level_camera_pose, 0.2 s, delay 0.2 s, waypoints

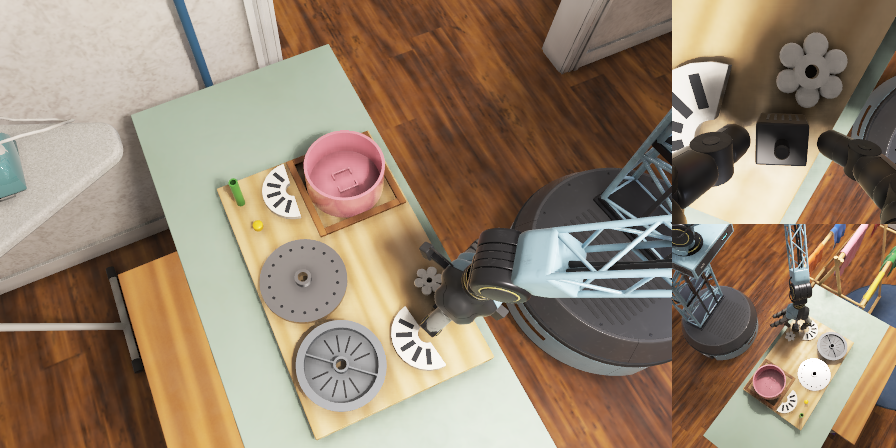R 168 1012 316, -12 98 12, 69 0 73, 51, tips 0 -38 176, 30 122 159, 0 36 178, -30 122 159. Camera 1076, -3 90 43, 100 3 0
R542753329488598512569500573051t500500500i500500500m500500500r500500500

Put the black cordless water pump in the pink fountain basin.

R542753329487599511568500573042t500505500i500502498m500495500r500502498
